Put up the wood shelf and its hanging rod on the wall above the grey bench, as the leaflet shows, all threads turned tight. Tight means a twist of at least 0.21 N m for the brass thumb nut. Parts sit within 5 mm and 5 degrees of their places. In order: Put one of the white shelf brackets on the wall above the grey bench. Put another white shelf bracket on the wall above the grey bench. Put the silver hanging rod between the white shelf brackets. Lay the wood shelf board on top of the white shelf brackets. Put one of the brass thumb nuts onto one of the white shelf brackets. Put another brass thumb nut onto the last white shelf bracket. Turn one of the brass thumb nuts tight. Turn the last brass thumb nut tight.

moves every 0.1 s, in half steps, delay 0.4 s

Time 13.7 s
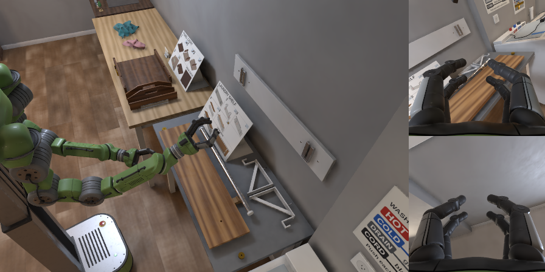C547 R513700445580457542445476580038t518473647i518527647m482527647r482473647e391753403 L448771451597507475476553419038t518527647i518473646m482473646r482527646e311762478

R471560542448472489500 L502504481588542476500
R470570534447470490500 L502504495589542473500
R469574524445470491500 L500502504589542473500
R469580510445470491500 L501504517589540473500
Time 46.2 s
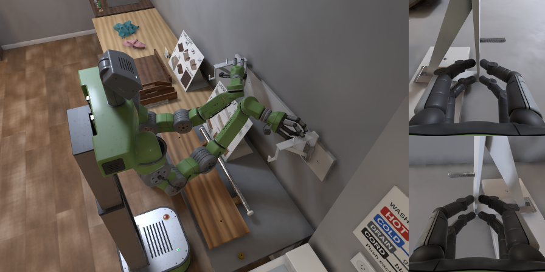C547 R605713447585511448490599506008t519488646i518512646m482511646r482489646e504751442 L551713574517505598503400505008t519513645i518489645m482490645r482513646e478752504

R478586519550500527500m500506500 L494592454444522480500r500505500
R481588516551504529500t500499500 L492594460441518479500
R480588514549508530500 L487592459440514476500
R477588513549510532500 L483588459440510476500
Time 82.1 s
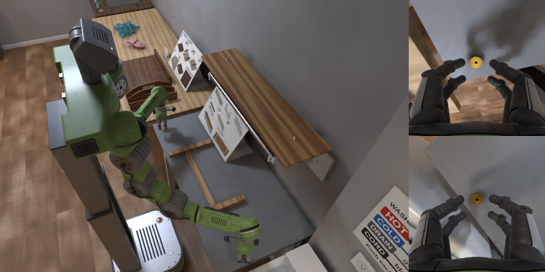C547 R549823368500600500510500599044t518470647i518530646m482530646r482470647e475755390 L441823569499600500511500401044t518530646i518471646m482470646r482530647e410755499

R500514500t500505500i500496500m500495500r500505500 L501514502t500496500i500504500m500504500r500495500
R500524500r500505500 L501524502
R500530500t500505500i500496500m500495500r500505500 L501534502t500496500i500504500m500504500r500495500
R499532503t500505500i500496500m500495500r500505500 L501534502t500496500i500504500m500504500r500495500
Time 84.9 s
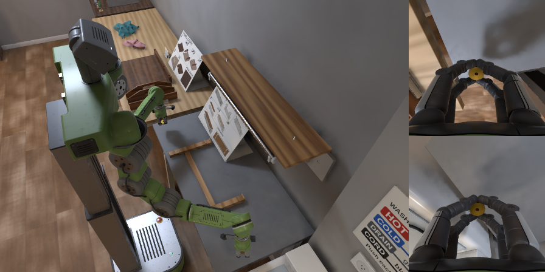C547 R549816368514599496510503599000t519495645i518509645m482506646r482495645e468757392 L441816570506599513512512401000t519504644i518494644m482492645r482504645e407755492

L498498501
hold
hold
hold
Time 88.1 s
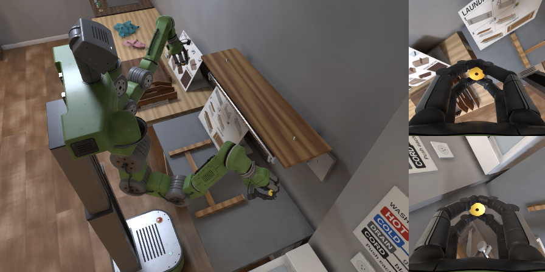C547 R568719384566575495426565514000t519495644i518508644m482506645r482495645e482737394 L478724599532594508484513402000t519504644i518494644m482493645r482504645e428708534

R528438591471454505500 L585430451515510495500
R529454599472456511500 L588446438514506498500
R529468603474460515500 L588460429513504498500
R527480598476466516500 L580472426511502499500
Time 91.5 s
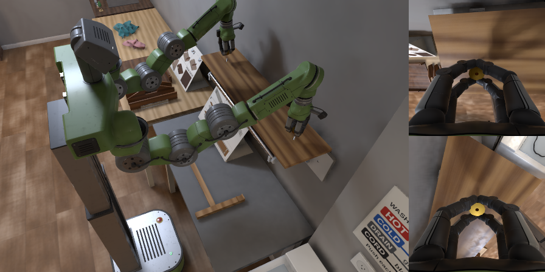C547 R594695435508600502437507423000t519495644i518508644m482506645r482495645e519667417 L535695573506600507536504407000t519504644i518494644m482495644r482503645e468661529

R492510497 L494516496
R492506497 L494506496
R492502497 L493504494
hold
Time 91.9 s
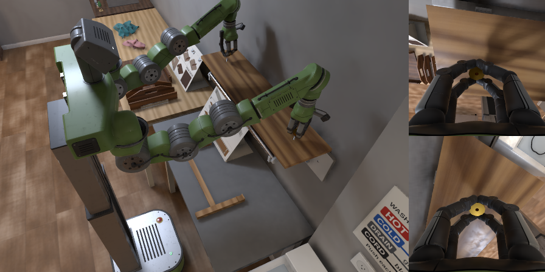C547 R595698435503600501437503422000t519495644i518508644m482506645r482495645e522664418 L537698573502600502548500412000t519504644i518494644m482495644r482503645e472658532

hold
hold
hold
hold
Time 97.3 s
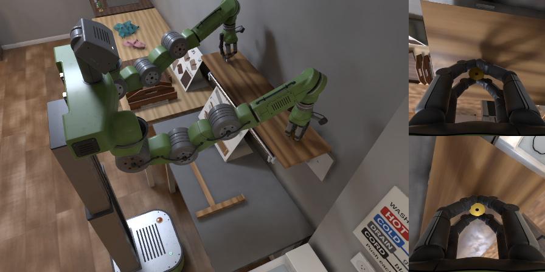C547 R594702435504600501437503422000t519495644i518508644m482506645r482495645e521668418 L536701573502600502548501412000t519504644i518494644m482495644r482503645e472662532

L496506495
hold
L494502496
L493502494
hold
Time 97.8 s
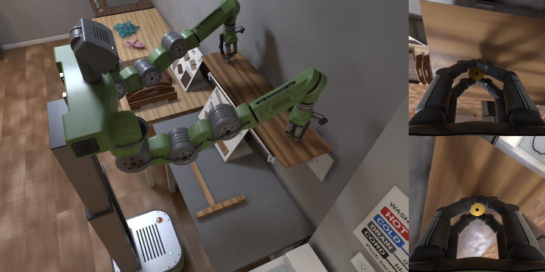C547 R594702435504600501437503422000t519495644i518508644m482506645r482495645e521668418 L536701573502600502548501412000t519504644i518494644m482495644r482503645e472662532

L491500495
hold
L492498497
L490494498
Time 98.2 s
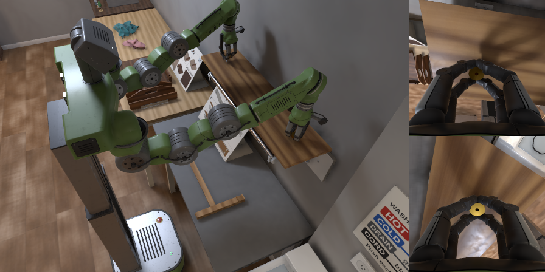C547 R594702435504600501437503422000t519495644i518508644m482506645r482495645e521668418 L536701573502600502548501412000t519504644i518494644m482495644r482503645e472662532

L493496499
L495502498
L494504496
L494506496
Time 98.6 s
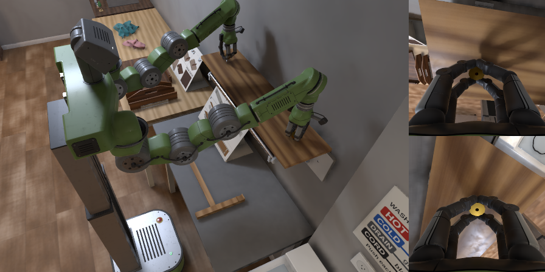C547 R594702435504600501437503422000t519495644i518508644m482506645r482495645e521668418 L536701573502600502548501412000t519504644i518494644m482495644r482503645e472662532

L494504496
L494504496
L494506496
L494506496
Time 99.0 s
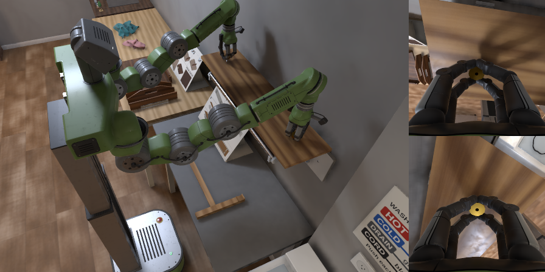C547 R594702435504600501437503422000t519495644i518508644m482506645r482495645e521668417 L536701573502600502548501412000t519504644i518494644m482495644r482503645e471662532

L494504496
L494504496
L495506498
L495506498
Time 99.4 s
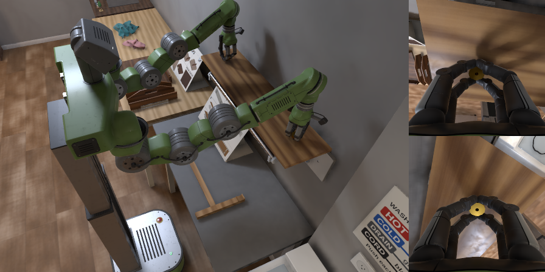C547 R594702435504600501437503422000t519495644i518508644m482506645r482495645e521668418 L536703573502600502548501412000t519504644i518494644m482495644r482503645e471663532

L494504496
L494506496
L495508498498500501500
hold
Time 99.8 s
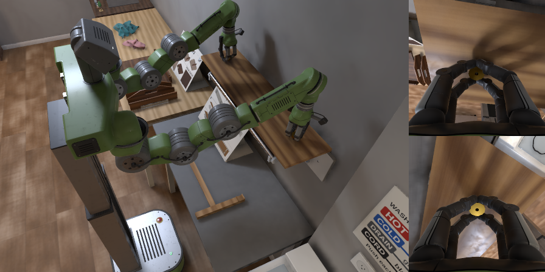C547 R594702435504600501437503422000t519495644i518508644m482506645r482495645e521668418 L536704573502600502548500412000t520504644i518494644m482495644r482503645e471665532

hold
L495506498499500503500
hold
L495506498499500503500
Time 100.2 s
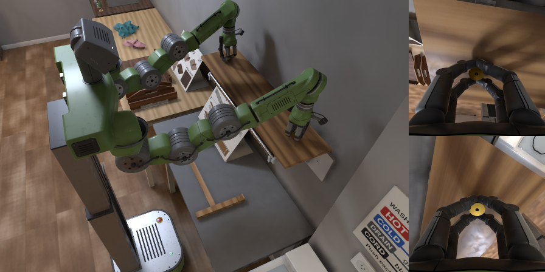C547 R594702435504600501437503422000t519495644i518508644m482506645r482495645e521668418 L536704573502600501548500412000t520504644i518494644m482495644r482503644e472665532

L495500498500500500500
hold
hold
hold
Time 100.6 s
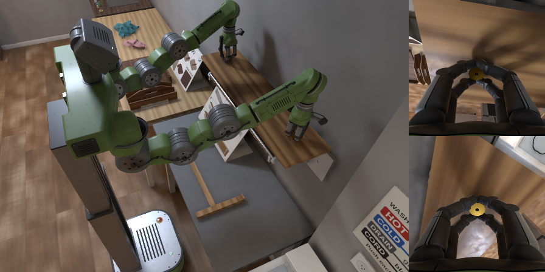C547 R594702435504600501437503422000t519495644i518508644m482506645r482495645e521668418 L536704573501600501548500412000t520504644i518494644m482495644r482503644e472663532

hold
R495504498500504500500 L495502498501504497500
R495508498500508500500 L494502496503508496500
R493510499500520500500 L494502496503520496500
R493508499502538499500 L495502498502538499500e507526506
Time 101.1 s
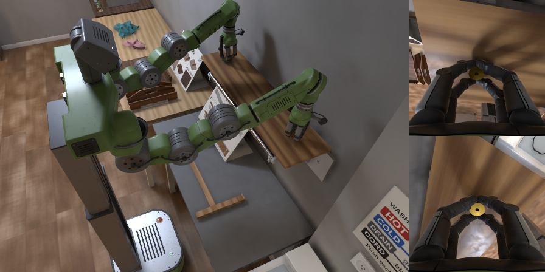C547 R594702435504600501437503422000t519495644i518508644m482506645r482495645e521668418 L536704573501600501548500412000t520504644i518494644m482495644r482503644e472663532

R495504498504570500500 L495502498503570501500
R493502499503598501500e503492501 L495502498503598501500
R495502498503610501500e505502502 L495502498503612501500
R495502498504612500500e505504502 L495502498504614503500e506510504
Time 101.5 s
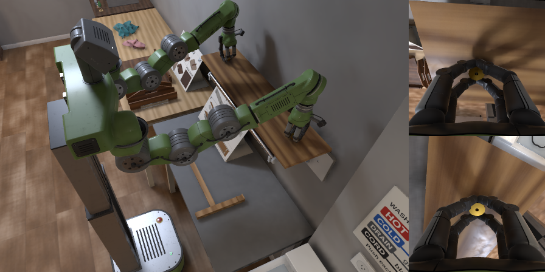C547 R594704435504600501429503430000t519495644i518507644m482506645r482495645e521669418 L536704573503600502538501408000t520504644i518494644m482495644r482503644e471665532

R492502497505614502500e505504502 L495502498504614503500
R494502496504614503500e505502502 L495502498504614503500e502502504
R494502496504612503500e505504502 L494502496503612501500e501500502
R492502497504612503500e505502502 L492502497503612501500e502502504
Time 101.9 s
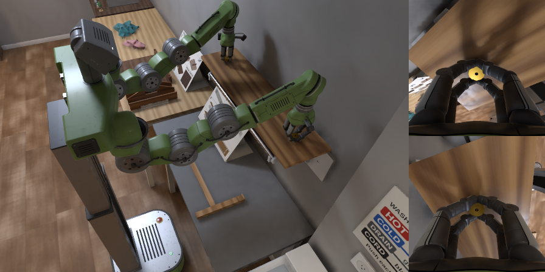C547 R594704435504600501400504494000t519495644i518507644m482506645r482495645e520668417 L536704573503600502468503405000t520504644i518494644m482495644r482503644e473670533

R492500497505614502500e505504502 L492502497504612503500e504502505
R492500497504614500500e503502501 L494502496504614503500e506502504
R490500498504612500500e504504503 L494502496504614503500e506504504
R490500498505612502500e505502502 L494502496504614503500e506504504
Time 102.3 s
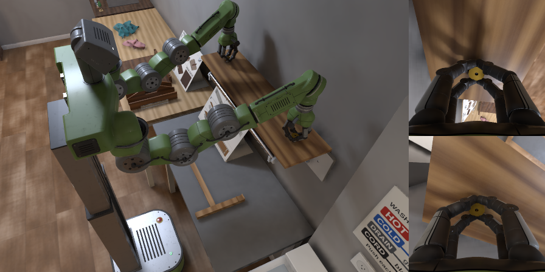C547 R594704435504600501429502570000t519496644i518506643m482504645r482496645e520668417 L536704573503600502408504460000t520504644i518494644m482495644r482503645e473670533

R490500498505612502500e505502502 L494502496504612503500e506504504
R490500498505614502500e505502502 L492502497503612501500e504504503
R491500500505614502500e506502504 L492502497503612501500e504504503
R491500500505612502500e506502504 L492502497504612500500e505504502
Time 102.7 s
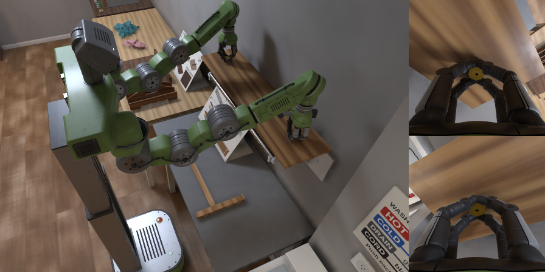C547 R594704435504600501495499600000t519496644i518506643m482504645r482496645e520668417 L536704573503600502406502533000t520504644i518494644m482495644r482503645e473670533

R491500500503612501500e506504504 L494502496505612502500e505504502
R491500500503612501500e504502505 L494502496505612502500e505504502
R493500499504614500500e505502502 L492502497504614503500
R493500499507614501500e504502500 L492502497503614501500e504504505
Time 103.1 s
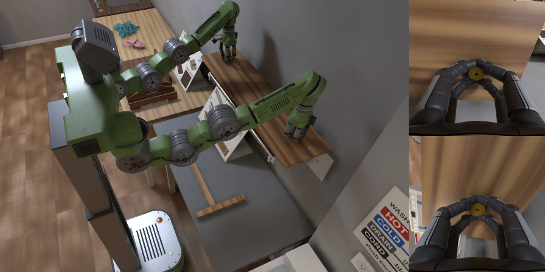C547 R594704435504600501579496562000t519496644i518507644m482504645r482497644e520668417 L536704573503600501471499596000t520504644i518494644m482495644r482503645e473670533

R493500499505612502500e504500500 L492502497503612501500e504500503
R493500499504612500500e505502502 L492502497505612502500e504502503
R493500499504614500500e504504503 L493502499505612502500
R493500499504614500500e505502502 L492502497504612503500e506508504
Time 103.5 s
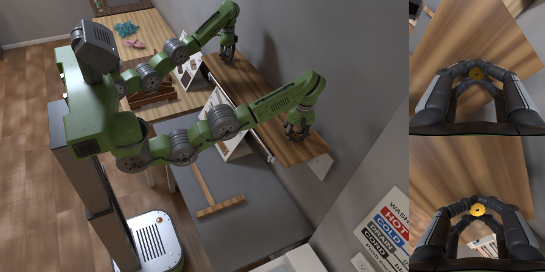C547 R594704435504600501598496482000t519496644i518507644m482504645r482497644e520668417 L536704573503600502552497586000t520504644i518494644m482496644r482503645e473671533

R495500498504612500500e503492501 L493502499504612503500
R493500499504604500500e503492501 L493502499503606501500
R493500499503566501500 L493502499503566501500
L493502499502524499500
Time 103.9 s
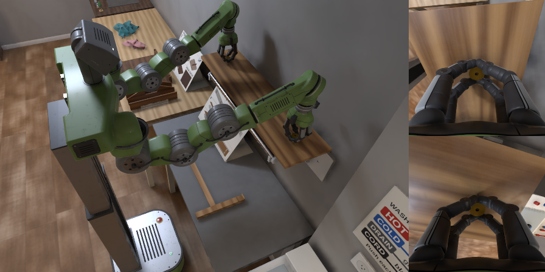C547 R594704435504600501552499415000t519496644i518507644m482504644r482497644e520668417 L536704573503600502598497519000t520504644i518494644m482496644r482503645e473671533

R493500499499504498500
hold
Lt499492496i500515493m500513493r500483492
R495500498500498500500t499508496i500487494r500514493 Li500514493
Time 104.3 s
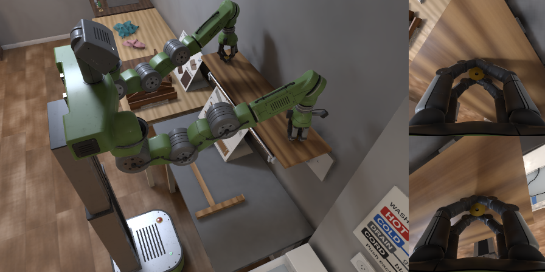C547 R594704435503600501494501400000t519496644i518507644m482504644r482497644e520666417 L536704573503600502591498460000t520504644i518494644m482496644r482503645e473672533

R495498498500496500500t499503498i500492497m500492496r500508496 L493500499500496500500t499497498i500509496m500507496r500490495
R495496498500494500500t499494501i500502500m500504500r500496500 L493498499500494500500t499506501i500498500m500496500r500503499
R495498498499488498500t499488502i500509502m500512502r500487502 L495498498500488500500t499512502i500490502m500488502r500513501
R493498499499476498500t499488502i500510502m500513502r500487502 L494498496500478500500t499512502i500488502m500488503r500514502
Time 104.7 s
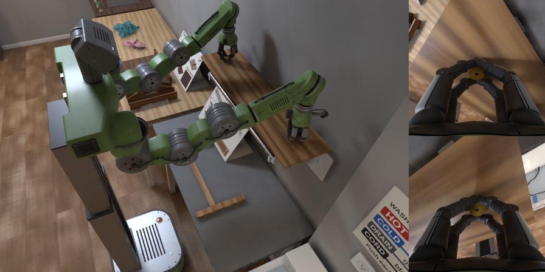C547 R594704435504600501494501400000t519496644i518507644m482504644r482497644e519666417 L536704573504600502591498459000t520504644i518494644m482496644r482503645e473672533

R493498499499454498500t499490503i500510503m500513503r500487503e512516503 L494498496499454498500t499510502i500488503m500488503r500514503
R495498498497430499500t499495501i500505501m500506501r500494501 L494500496499428498500t500503500i500494501m500494501r500506501
R495500498497408499500t500499500i500501500m500501500r500499500 L495500498497406499500i500499500m500499500r500501500
R495498498497392499500t500502500i500499500m500499500 L496498495496392497500t500499500i500501500
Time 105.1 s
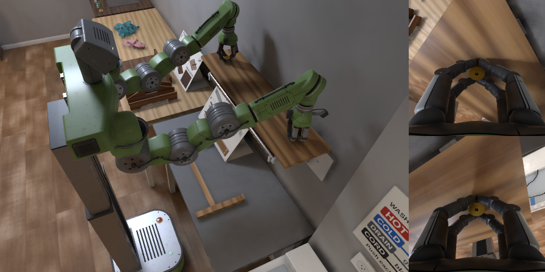C547 R594704435504600501500501400008t519487645i518512645m482510645r482490645e520666417 L536704573503600502594498465007t519513646i518489645m482489645r482510645e473672533

R495500498495384498500t500502500 L494498496496386497500r500499500e501492502
R494500496495384498500r500501500e506508504 L494498496496386497500i500501500m500501500r500499500e506502504
R493500499495384498500 L495500498496384497500t500499500e506504504
R493498499496384500500e503498501 L495500498496384497500e505500502
